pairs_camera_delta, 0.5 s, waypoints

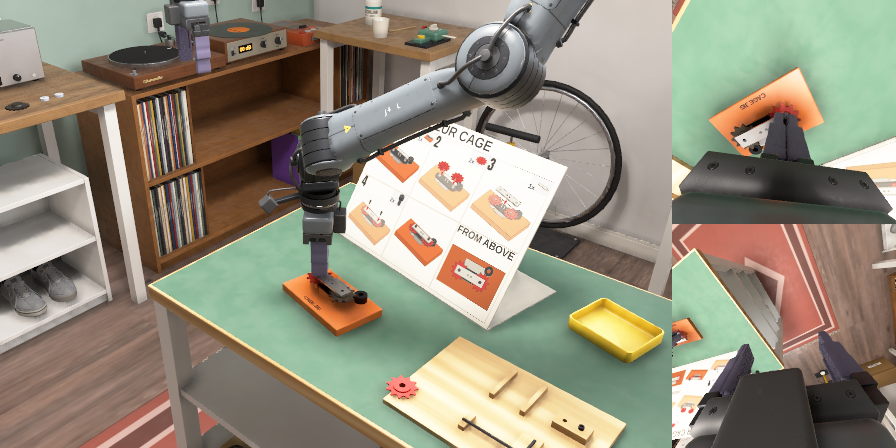R -293 -338 1351, 0 87 49, -51 -42 75, 94. L -29 76 1172, -1 87 48, 6 -48 87, 6. Base. Camera 1539, 0 -87 -49

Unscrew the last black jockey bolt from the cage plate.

R: position x=+0 y=+0 z=+0 | L: position x=+0 y=+0 z=+1 rotation rx=+0.6 ry=-58.5 rz=-32.4 grip=-6 | base forward=+0 left=+0 turn_left=+0.0
